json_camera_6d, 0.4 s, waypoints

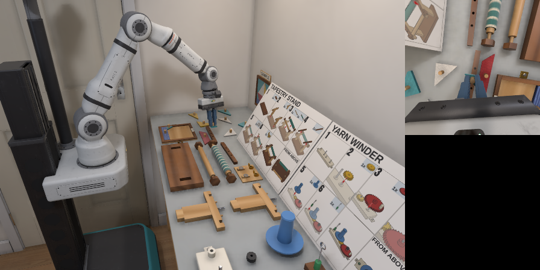R 47 -57 1326, 10 95 29, -89 22 -41, 10. Base. Camera 638, -1 -89 -46
{"arm": {"position": [0.047, -0.057, 1.326], "rotation": [0.452, 0.222, -0.864, -0.887, 0.217, -0.408], "gripper": 0.010}, "base": [0.000, 0.000, 0.000]}

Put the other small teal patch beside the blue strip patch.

{"arm": {"position": [-0.098, -0.043, 1.309], "rotation": [0.423, 0.231, -0.876, -0.902, 0.199, -0.383], "gripper": 0.000}, "base": [0.000, 0.000, 0.000]}
